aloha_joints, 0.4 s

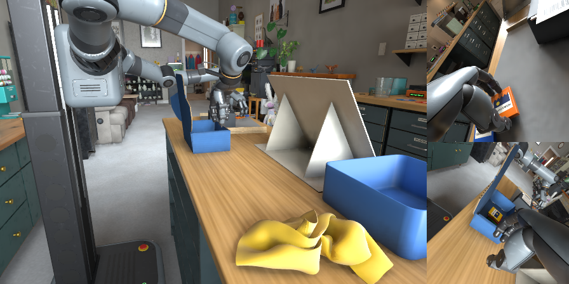R joints 49 105 -51 128 135 -57 -63, 421 -255 938, 1 1 -100, 4 100 1, 37, tips 16 20 124, 26 73 124, 6 73 124, -15 73 121. L joints 53 40 -14 42 76 -76 -68, 710 376 837, 7 1 -100, -53 85 -3, 54, tips 17 -11 124, 26 -79 124, 6 -85 125, -13 -42 57. Torso joints 597. Base. Camera 194 -1040 1096, 25 93 -27, 97 -26 -1
[0.926, 0.700, -0.246, 0.737, 1.324, -1.335, -1.182, 0.56, 0.017, -0.011, 0.124, 0.026, -0.079, 0.124, 0.006, -0.085, 0.125, -0.013, -0.042, 0.057, 0.857, 1.839, -0.884, 2.228, 2.357, -0.998, -1.107, 0.38, 0.016, 0.020, 0.124, 0.026, 0.073, 0.124, 0.006, 0.073, 0.124, -0.015, 0.073, 0.121, 0.597, 0.000, 0.000, 0.000]

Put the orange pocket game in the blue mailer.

[0.892, 0.753, -0.215, 0.939, 1.321, -1.426, -1.046, 0.40, 0.018, -0.028, 0.122, 0.026, -0.072, 0.124, 0.006, -0.073, 0.123, -0.013, -0.043, 0.056, 0.856, 1.840, -0.884, 2.228, 2.358, -0.998, -1.108, 0.39, 0.017, 0.020, 0.123, 0.026, 0.074, 0.124, 0.006, 0.073, 0.124, -0.015, 0.073, 0.121, 0.597, 0.000, 0.000, 0.000]
